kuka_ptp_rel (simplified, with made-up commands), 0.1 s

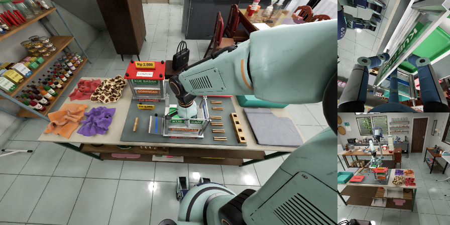R joints -28 6 121 -17 53 40, 325 130 1007, -1 -20 -98, 100 -1 -1, 24, tips 0 -20 147, 17 10 146, -17 10 146. Torso joints 270. Base. Camera 43 213 1507, 55 3 -84, 5 -100 0

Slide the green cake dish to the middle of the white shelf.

PTP_REL {A1 -0.10, A2 -0.89, A3 -0.78, A4 0.34, A5 1.64, A6 -0.49}
GRIP(28.8)
